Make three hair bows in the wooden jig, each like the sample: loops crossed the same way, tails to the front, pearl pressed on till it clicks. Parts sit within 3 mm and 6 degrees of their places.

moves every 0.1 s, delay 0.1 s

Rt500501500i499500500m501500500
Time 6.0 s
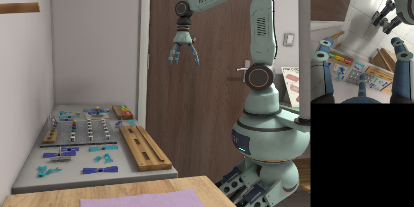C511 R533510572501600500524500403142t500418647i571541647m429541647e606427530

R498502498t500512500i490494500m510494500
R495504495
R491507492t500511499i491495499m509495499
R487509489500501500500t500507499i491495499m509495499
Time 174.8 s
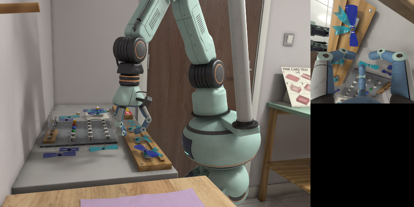C511 R481562435500600500401500489034t500475633i522513633m478512633e517439487

R476500518500541500500
R476501517500540500500
R476503517501540500500
R478507516501537500500
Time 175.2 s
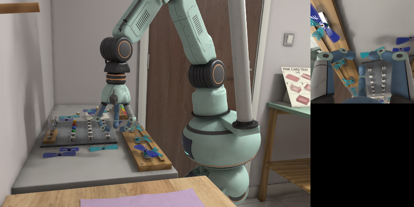C511 R470562442500600500412501548034t500475633i522513633m478512633e513440490

R481511514500534500500
R484517511500531501500
R488522508500528501500
R493524505500523500500
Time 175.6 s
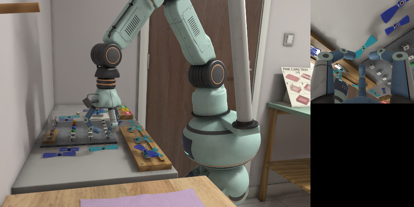C511 R462568448500600500446500584034t500475633i522513633m478512633e508443489

R497521503500517500500
R499515501500510501500
R500510501
R500504500
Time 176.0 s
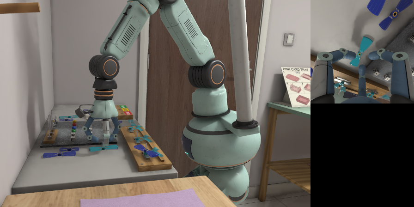C511 R461576449500600500466500594034t500475633i522513633m478512633e503447487

hold
hold
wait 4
R500505500
R501509500500499500500
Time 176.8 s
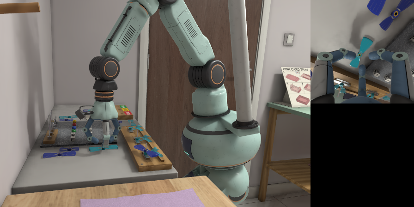C511 R461577449500600500466500594034t500475633i522513633m478512633e503447486

R501510501
R500507501
R500504500
hold
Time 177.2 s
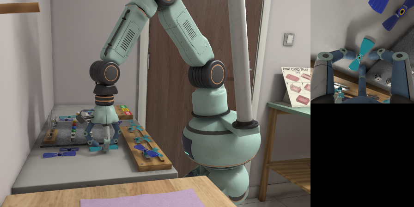C511 R461580449500600500465500594034t500475633i522513633m478512633e501449485

hold
Rt500506500i496497500m504498500
hold
Ri496497500m504498500
Rt500503500i496498500m504498500
